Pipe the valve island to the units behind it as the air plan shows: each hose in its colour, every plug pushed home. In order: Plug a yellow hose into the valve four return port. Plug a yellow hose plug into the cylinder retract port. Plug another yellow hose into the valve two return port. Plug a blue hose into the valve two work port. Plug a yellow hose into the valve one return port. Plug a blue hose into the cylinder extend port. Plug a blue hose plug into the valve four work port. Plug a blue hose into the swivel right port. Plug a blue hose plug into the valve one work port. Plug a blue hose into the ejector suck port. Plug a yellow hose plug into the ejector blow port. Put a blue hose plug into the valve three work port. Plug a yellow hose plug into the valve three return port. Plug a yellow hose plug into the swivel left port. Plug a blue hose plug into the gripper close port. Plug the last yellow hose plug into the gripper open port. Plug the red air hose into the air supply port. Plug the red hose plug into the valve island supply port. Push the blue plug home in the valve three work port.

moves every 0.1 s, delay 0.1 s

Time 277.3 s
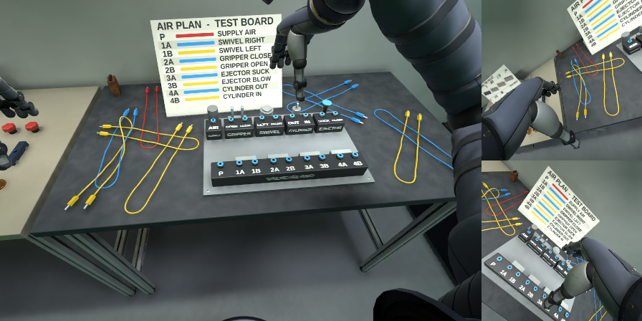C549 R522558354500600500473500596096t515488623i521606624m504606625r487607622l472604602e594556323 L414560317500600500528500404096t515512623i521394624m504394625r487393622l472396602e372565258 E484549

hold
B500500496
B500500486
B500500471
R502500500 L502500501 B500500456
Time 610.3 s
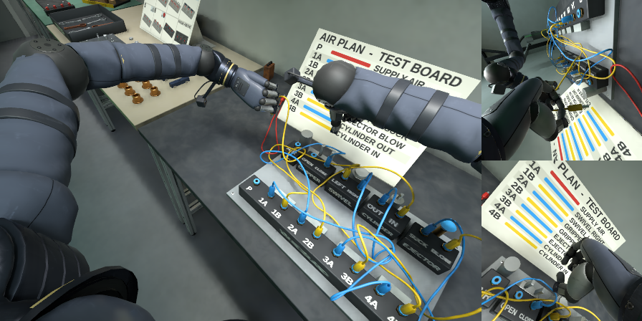C549 R564594362515599504568487572007t517532607i518563607m507544574r490540566l478539560e595549282 L525593384583545532464501593000t516462607i519450608m507455563r490457555l478458550e426546339 E526549

R529482455494511527500
R528489455495512527500
R528495455495513527500
R527499455496514526500
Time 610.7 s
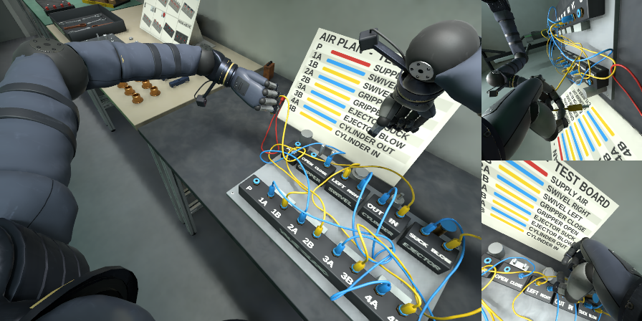C549 R574585343477597498577519561007t517532607i518563607m507544574r490540566l478539560e615549266 L525593384583545532464501593000t516462607i519450608m507455563r490457555l478458550e425546339 E526549

R526502456497515525500
R524504458497515524500e527515446
R522504462498514522500e521510449
R519503468499512518500
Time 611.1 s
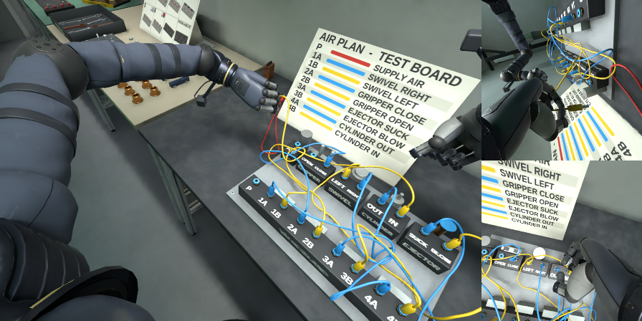C549 R584585325444583503575550543007t517532607i518563607m507544574r490540566l478539560e628557245 L525593384583545532464501593000t516462607i519450608m507455563r490457555l478458550e425546339 E526549

R515503473499510515500
R512502478499509512500e506510468
R509502483499507510500
R506501488499505507500
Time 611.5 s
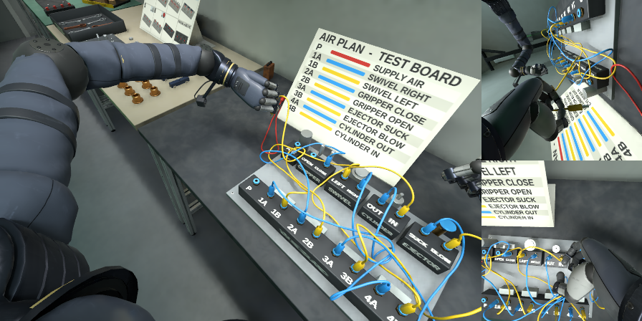C549 R591585313428568513568567531007t517532607i518563607m507544574r490540566l478539560e633561227 L525593384583545532464501593000t516462607i519450608m507455563r490457555l478458550e425546339 E526549

R504501493500503504500
R502500497
hold
R500500500
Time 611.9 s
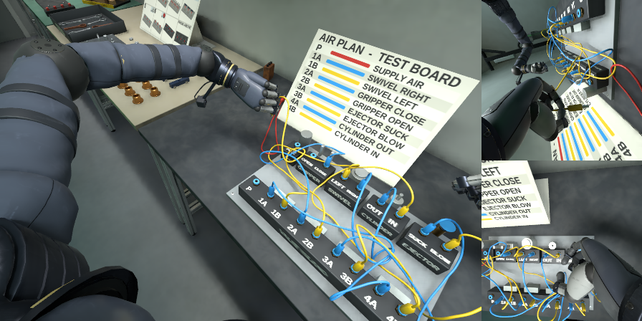C549 R592585310424562517564571527007t517532607i518563607m507544574r490540566l478539560e634562221 L525593384583545532464501593000t516462607i519450608m507455563r490457555l478458550e425547339 E526549

hold
L502500498
L506500493
L512500487
L518500482
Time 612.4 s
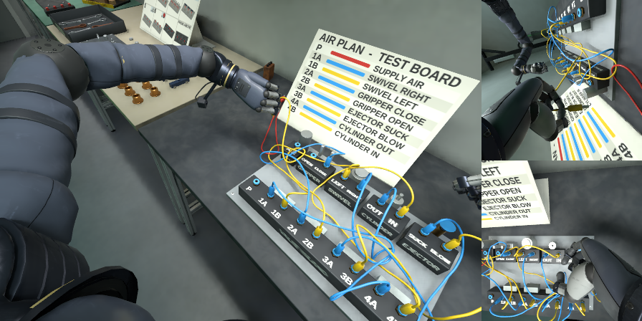C549 R592585310424563516564571527007t517532607i518563607m507544574r490540566l478539560e634562221 L526593383583545532464501593000t516462607i519450608m507455563r490457555l478458550e425546339 E526549

L522501478
L524501476
L524501475
L523501476
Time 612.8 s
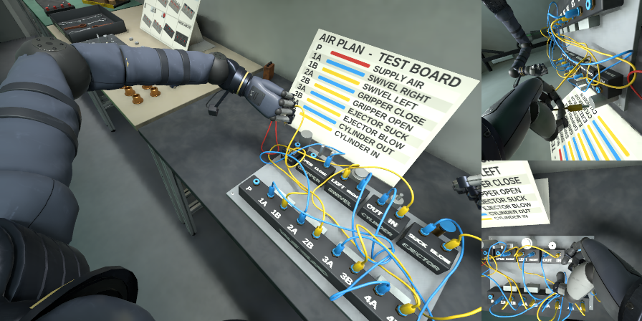C549 R592585310424563516564571527007t517532607i518563607m507544574r490540566l478539560e634562221 L535594374583545532464501593000t516462607i519450608m507455563r490457555l478458550e427546339 E526549

L521502478
L520503480
L518504481
L517504483e509498502
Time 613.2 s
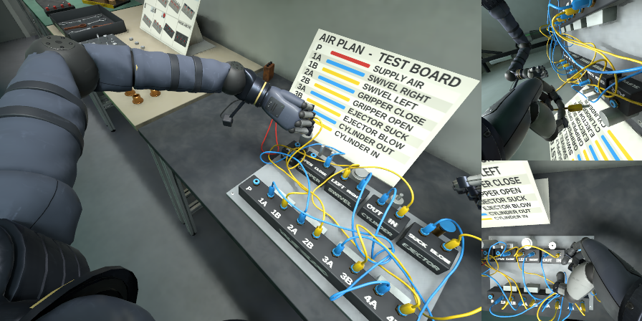C549 R592585310424563516564571527007t517532607i518563607m507544574r490540566l478539560e634562221 L544595364583545532464501593000t516462607i519450608m507455563r490457555l478458550e430546340 E526549

L515505486
L513508488
L510510491
L506512495
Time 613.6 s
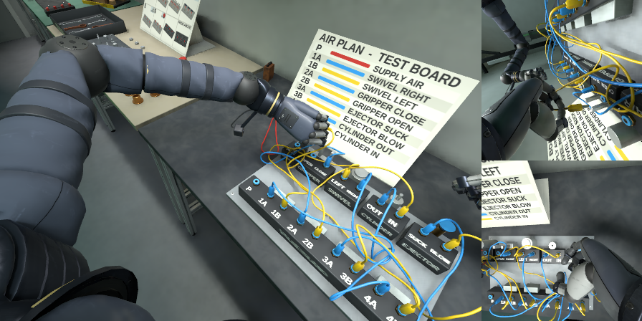C549 R592586310424563516564571527007t517532607i518563607m507544574r490540566l478539560e634562221 L551597358583545532464501593000t516462607i519450608m507455563r490457555l478458550e434546341 E526549

L502513499
L501512501
L500509501
L500507500
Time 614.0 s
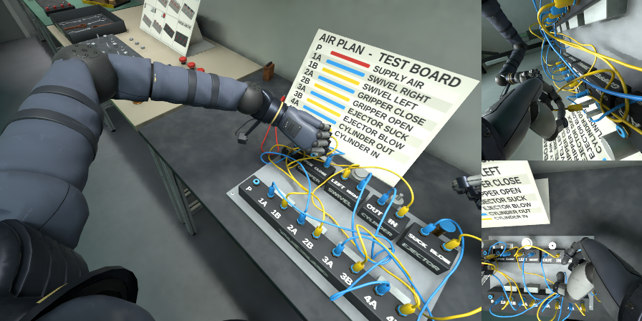C549 R592586310424563516564571527007t517532607i518563607m507544574r490540566l478539560e634562221 L553603357583545532464501593000t516462607i519450608m507455563r490457555l478458550e436550342 E526549

L500505499
hold
L500500500
hold
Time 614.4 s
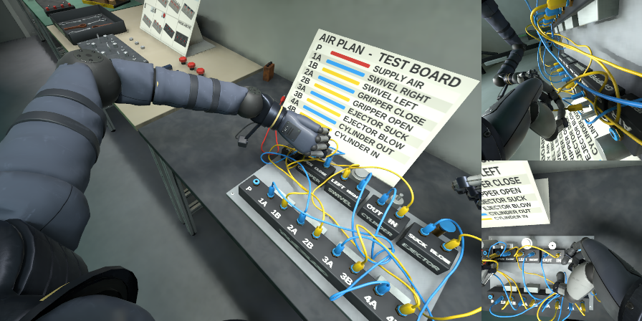C549 R592586310424563516564571527007t517532607i518563607m507544574r490540566l478539560e634562221 L553605357583545532464501593000t516462607i519450608m507455563r490457555l478458550e436552342 E526549

hold
L500501501
L500502503
L500502503
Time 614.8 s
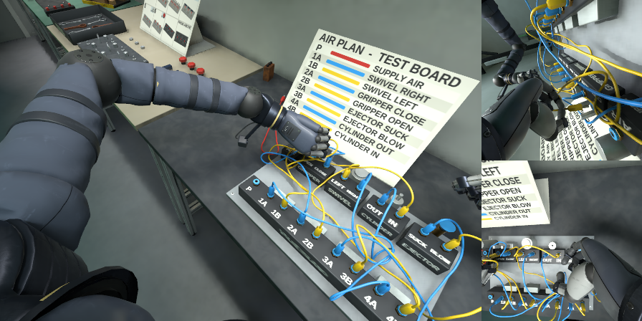C549 R592586310424563516564571527007t517532607i518563607m507544574r490540566l478539560e634562221 L553605357583545532464501593000t516462607i519450608m507455563r490457555l478458550e436552342 E526549

L500503502
L499504501
L499503501
L500502502
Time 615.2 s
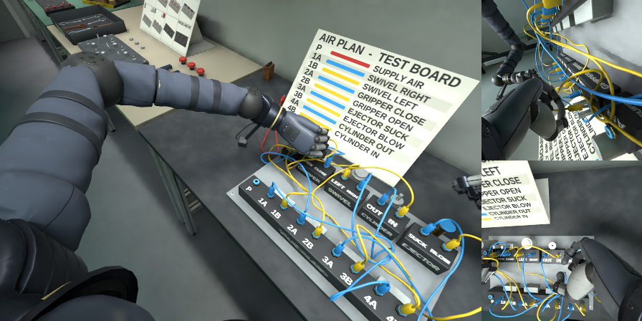C549 R592586310424563516564571527007t517532607i518563607m507544574r490540566l478539560e634562221 L553606358583545532464501593000t516462607i519450608m507455563r490457555l478458550e437553342 E526549

L500502504
L500502506
L499502506
L500501504t503488493i503511493
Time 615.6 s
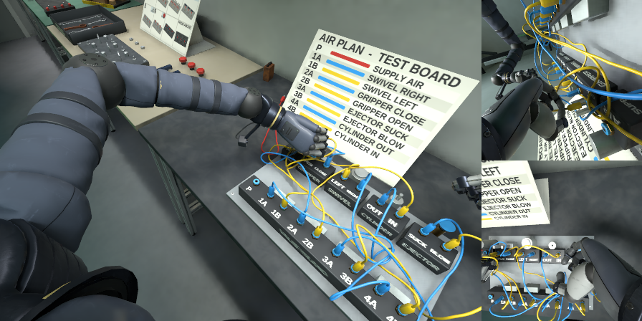C549 R592585310424563516564571527007t517532607i518563607m507544574r490540566l478539560e634562221 L553607360583545532464501593000t516462607i519450608m507455563r490457555l478458550e437553342 E526549

L500501502t503486491i503512491
Lt503484490i503514490
Lt504483489i504515489
Li504515488
L500502500t503486491i503512491
L500503500t502489493i502510493
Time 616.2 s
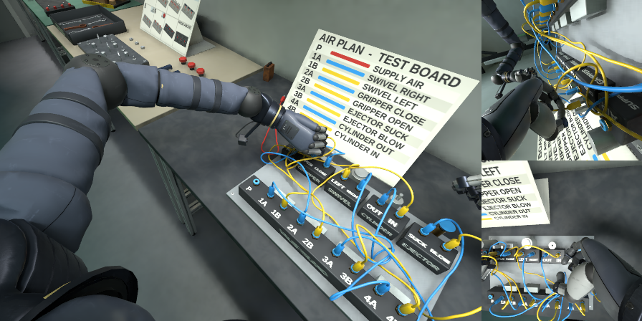C549 R592585310424563516564571527007t517532607i518563607m507544574r490540566l478539560e634562221 L553607361583545532464501593000t516461607i519450608m507455563r490457555l478458550e438554342 E526549

L500505500t502491495i502508495
L499506500t502492496i501507496
L499506500t502493496i501506496
L500505501t501494497i500505497r499500500
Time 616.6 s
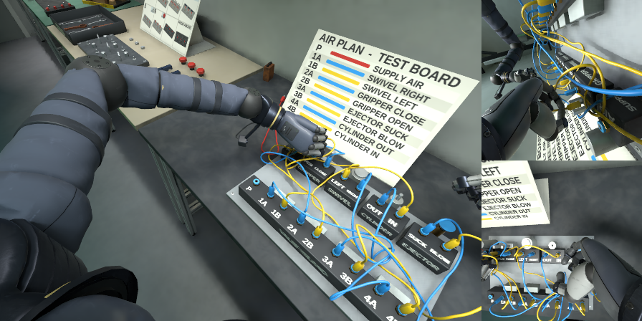C549 R592585310424563516564571527007t517532607i518563607m507544574r490540566l478539560e634562221 L553608361583545532464501593000t517462607i520450608m507455563r490457555l478458550e438554342 E526549

L500505501r499500501l500500501
L500504500t502495497i501505497m499500501
Li501504497m499500502r500501502l501501502
Lt502495498m500501503
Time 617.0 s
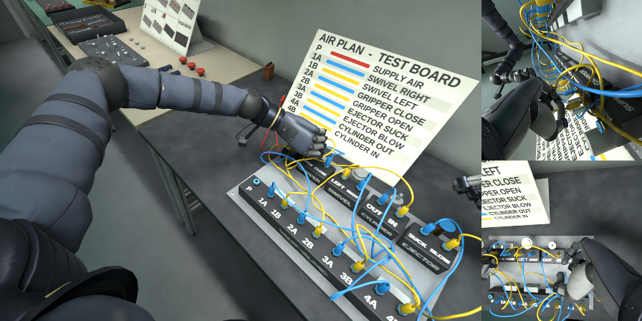C549 R592585310424563516564571527007t517532607i518563607m507544574r490540566l478539560e634562221 L553609361583545532464501593000t516462607i519449608m507455563r489457556l478458551e438555342 E526549

Lt502494497i501506497m500501503r500501502l501501502
L500504500t502488494i502511494
L500505500t504482489i504516489
L500506500t504480487i504518486m500499498r500499499l500499499
L500507500r500499498l500499498
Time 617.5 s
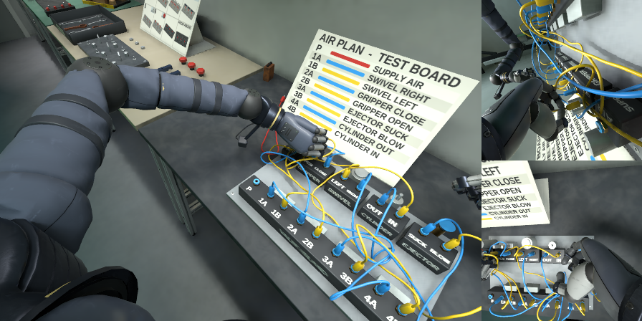C549 R592585310424563516565571527007t517532607i518563607m507544574r490540566l478539560e634562221 L553609361583545532464501593000t516461607i519449608m506456566r490458559l479459553e438555342 E526549

L500508500m500499498
L499509500m500500498r500499498
L499510500
L500511501m500500499
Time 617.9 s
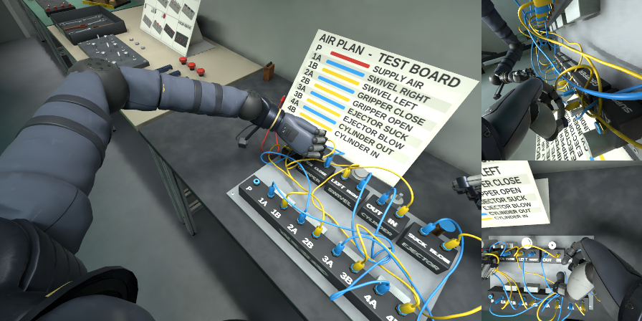C549 R592585310424563516565571527007t517532607i518563607m507544574r490540566l478539560e634562221 L553609361584545532464501593000t516461607i519449608m506455564r490457557l478458552e438555342 E526549

L500510501
L500509500
L500511500
L500512501
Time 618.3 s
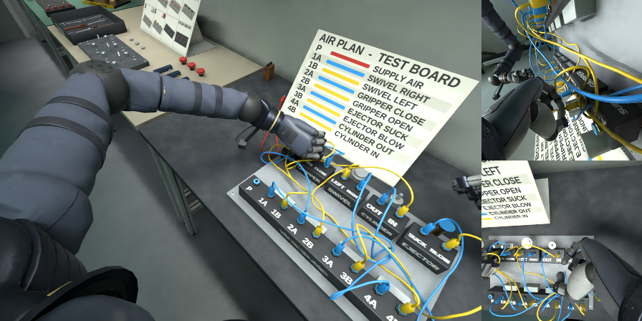C549 R592585310424563516565571527007t517532607i518563607m507544574r490540566l478539560e634562222 L553611361584544532464500593000t516461607i519449608m506455563r490457556l478458551e438556342 E526549

Li504517487
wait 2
L500509501
L500507501
L500506501
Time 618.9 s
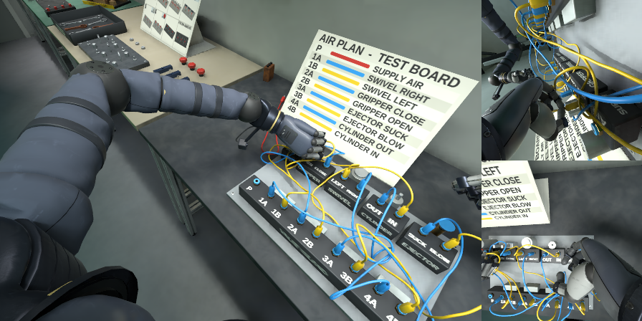C548 R592585310424563516565571527007t517532607i518563607m507544574r490540566l478539560e634562222 L553611361584544532464500593000t516461606i519449607m506455563r490457556l478458551e439556343 E526549

L500505501
hold
hold
L500501501
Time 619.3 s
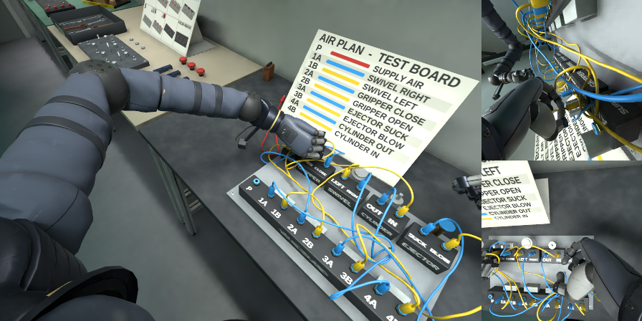C549 R592585310424563516565571527007t517532607i518563607m507544574r490540566l478539560e634562221 L553610361583545532464501593000t516461606i519449607m506455563r490457556l478458551e438556342 E526549

hold
hold
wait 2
L500500501
hold
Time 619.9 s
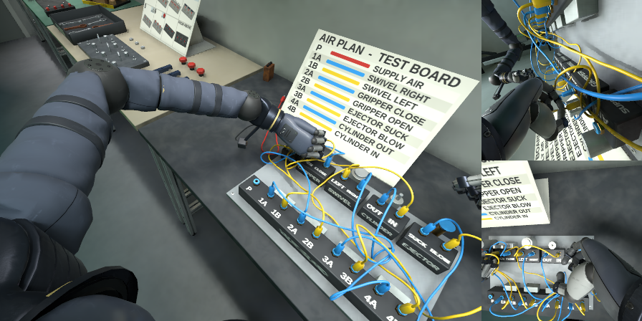C549 R592585310424563516565571527007t517532607i518563607m507544574r490540566l478539560e634562221 L553610361583545532464501593000t516461606i519449608m506455563r490457556l478458551e438556342 E526549

hold
hold
L500500500
hold
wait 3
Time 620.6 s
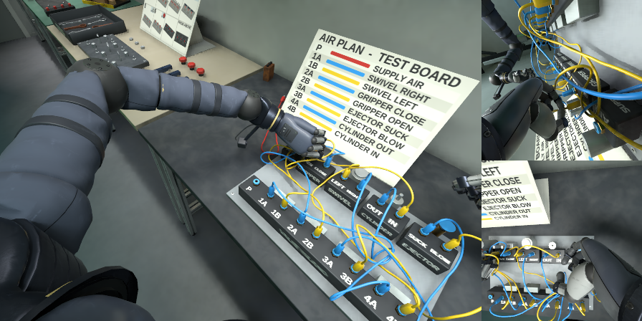C549 R592585310424563516564571527007t517532607i518563607m507544574r490540566l478539560e634562221 L552609361583545532464501593000t516461607i519449608m506455563r490457556l478458551e438555342 E526549

Lt503485491i503512491m500500502r500501501l500500501
Lt502498498i500499497m500500504r500502504l501502503
Lt501509500i498487500m500500507r500501506l501502506
Lt501512501i498484500m500501509r500501504l500501504
Lt501514502i498485501r500503504l500501502
Lt500506500i499494500r500502504l500500502
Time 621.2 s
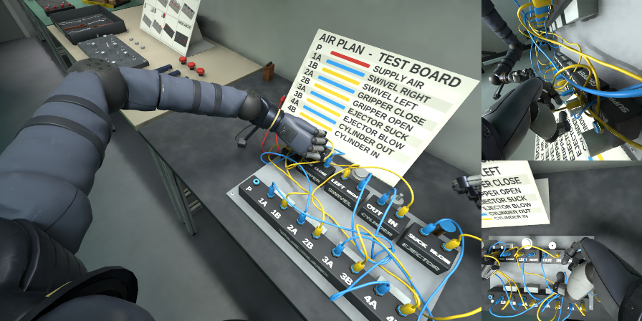C549 R592585310424563516564571527007t517532607i518563607m507544574r490540566l478539560e634562221 L552610361583545532464501593009t517470607i518436607m506456572r490459562l478460556e438555342 E526549

Lt500501499i500499500m500500502r500501503
Li500501500
L496499498r500499501l501500502
L490497496
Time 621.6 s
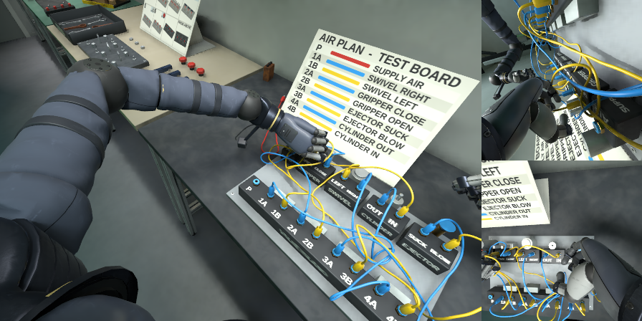C549 R592585310424563516564571527007t517532607i518563607m507544574r490540566l478539560e634562221 L552610361583545532464501593014t517473606i517433607m506457574r490460565l478460558e438555342 E526549

L483487496499499501500
L478476497498498502500
L478474510494493508500
L481479527489487514500
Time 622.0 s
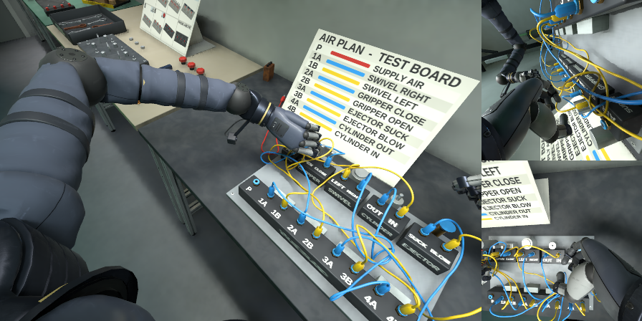C549 R592585310424563516564571527007t517532607i518563607m507544574r490540566l478539560e634562221 L545603360581548533461502592013t517473606i517433607m506457575r490460566l479461560e431551340 E526549

L484492539485482517500
L485506543484480518500
L483515543485479517500
L482518541487478516500e516496502
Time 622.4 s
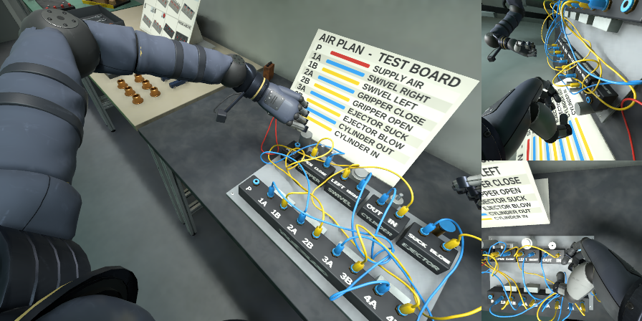C549 R592586310424563516564571527007t517532607i518563607m507544574r490540566l478539560e634562221 L536602376556573538437508577013t517473606i517433607m506457575r490460566l479461560e434537340 E526549

L482520538488478514500e513506503
L482522536489478512500e513511504
L483523533491479511500e512514504
L486525529493481509500e512515503
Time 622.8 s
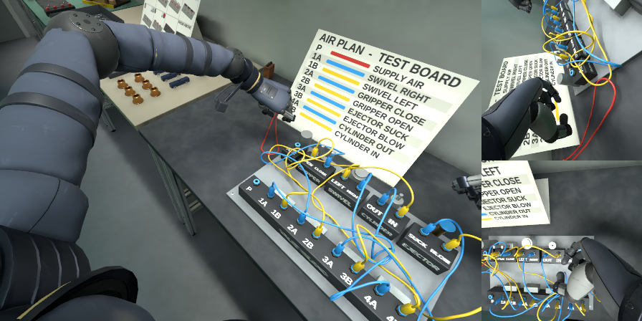C549 R592585310424563516565571527007t517532607i518563607m507544574r490540566l478539560e634562221 L527612393528589537415505552013t517473606i517433607m506457575r490460566l479461560e441538341 E526549

L489528521495485506500e511519504
L493532512497491504500e509522503
L496531505499496502500
L499528501
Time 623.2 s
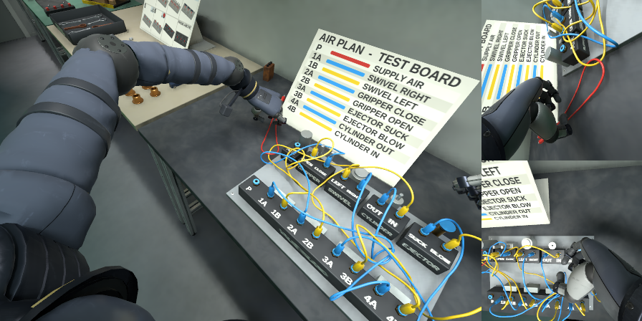C549 R592585310424563516565571527007t517532607i518563607m507544574r490540566l478539560e634562221 L523625401513593534406500535013t517473606i517433607m506457575r490460566l479461560e445546343 E526549

L500524500
L500519499
L500514499
L500510500
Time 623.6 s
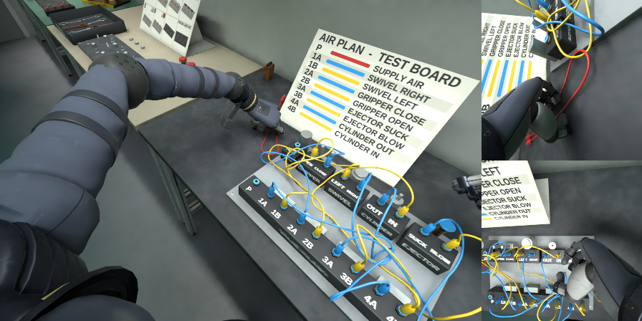C549 R592585310424563516564571527007t517532607i518563607m507544574r490540566l478539560e634562221 L523634401513593535406500535013t517473606i517433607m506457575r490460566l479461560e447553343 E526549

L500506500
Lt500499500i500501501
Lt500496499i500503499m500500498r500500498l500500498
Lt501493498i501506498m500500497r500500497
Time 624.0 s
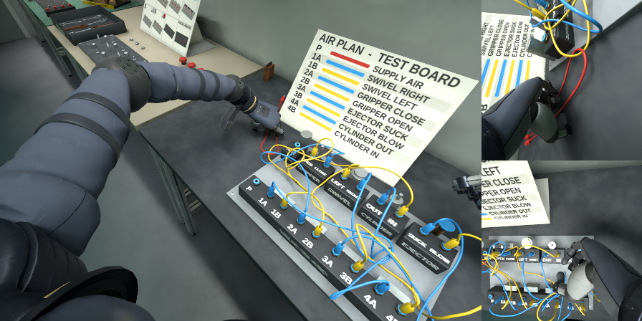C549 R592585310424563516564571527007t517532607i518563607m507544574r490540566l478539560e634562221 L523635401513593535406500535013t517473606i517434606m506457575r490460566l479461560e448555343 E526549

Li501506499m500500497l501500497
Lt501496500m500500497r500500497
Li500502501m500500497r500500497l501499498
Lt500498500i500503500m500500497r500500497l500500498
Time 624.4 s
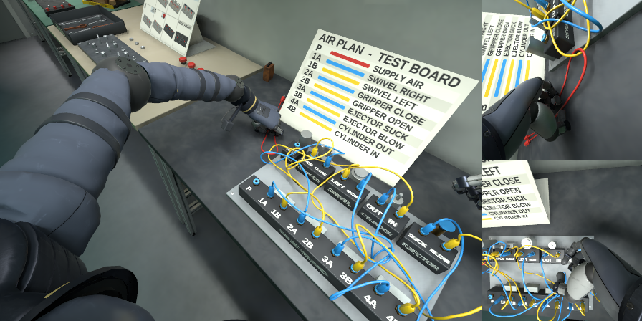C549 R592585310424563516564571527007t517532607i518563607m507544574r490540566l478539560e634562221 L523635401513593535406500535004t518466604i518438605m507456570r490460563l479460556e448555343 E526549

Lt500497500i500504500m500500497r500500497l500500498
Lt501497499i501505500m500500497l500500498
Lt501497499m500500497r500499497l500499498
Lt500497499i500504500m500500497l500499498
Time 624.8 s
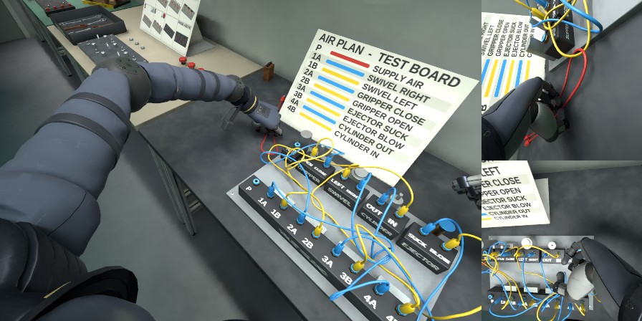C549 R592585310424563516564571527007t517532607i518563607m507544574r490540566l478539560e634562221 L523635401513593535406501535000t518463604i519441605m507456567r490460559l479460554e448555343 E526549

Lt500497500r500499498l500499498
Li500503500m500499498r500499498
Lt500498500i500503500l500499499
L498498500t500498499i500503500m500499499r499499499
L497491501t500498499i500503500r499498499
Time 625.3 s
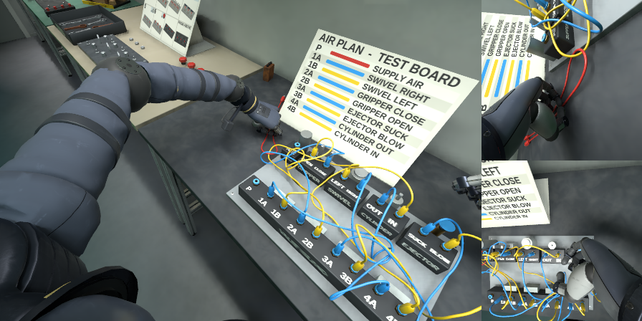C549 R592585310424563516564571527007t517532607i518563607m507544574r490540566l478539560e634562221 L523635401513593535406500535000t518460604i519444605m507456563r490458556l478458551e448555343 E526549

L490485502500499500500t500498500i500503500
L479483502500498500500t500500501i500501501
L467487503500497500500i500500501m500500501r500500501
L460493505500496500500t500499500i500501500m500500502r500501502l501501501
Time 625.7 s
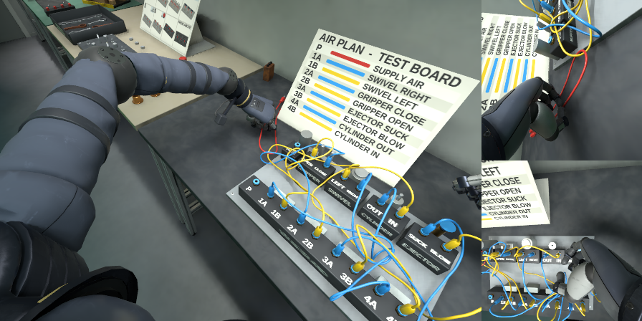C549 R592585310424563516564571527007t517532607i518563607m507544574r490540566l478539560e634562221 L517629401512593535405500533000t518460605i519446606m507455563r490457556l478458551e443551343 E526549

L457498506500495500500i500501500
L457499506500495500500m500500502l501501502
L457500505500496500500r500500501
L457500505499496500500
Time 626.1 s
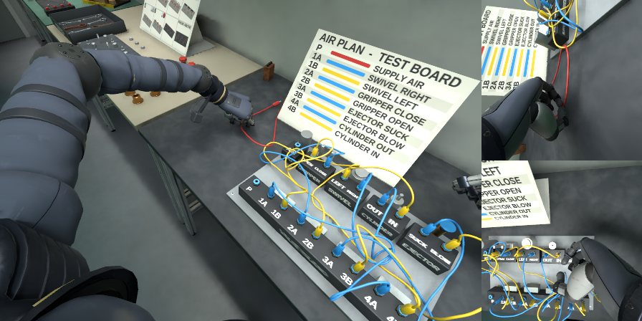C549 R592585310424563516564571527007t517532607i518563607m507544574r490540566l478539560e634562221 L498628404510593536403500526000t518460605i519446607m507455565r490458558l479459553e430548340 E526549

L459501505499496501500
L462502505500496501500
L467504504500496500500
L473505503500497500500
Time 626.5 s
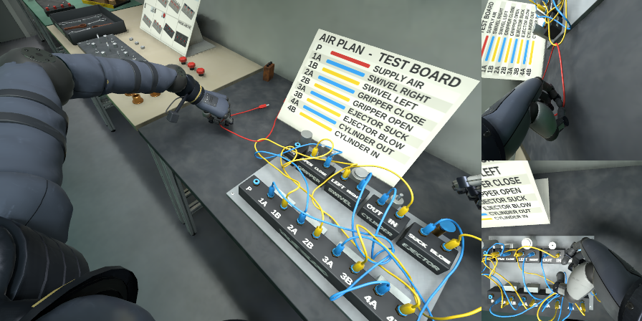C549 R592585310424563516564571527007t517532607i518563607m507544574r490540566l478539560e634562221 L481629406507593536402500520000t518460605i519445607m507455566r490458558l479459553e419549336 E526549

L483504502
hold
hold
L500500500
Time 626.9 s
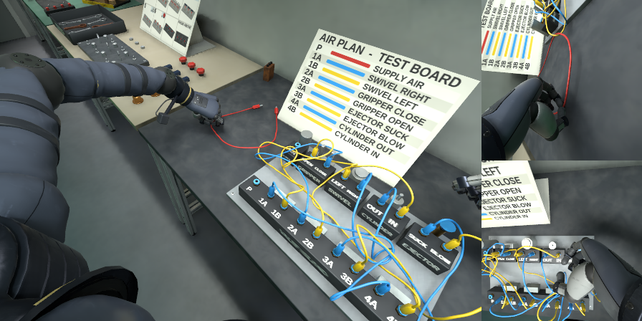C549 R592585310424563516564571527007t517532607i518563607m507544574r490540566l478539560e634562221 L475630407507593537402500518000t518460605i519446607m507455566r490458558l479459553e415550335 E526549

L500500500
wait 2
L507501499
L517503498
L529505496
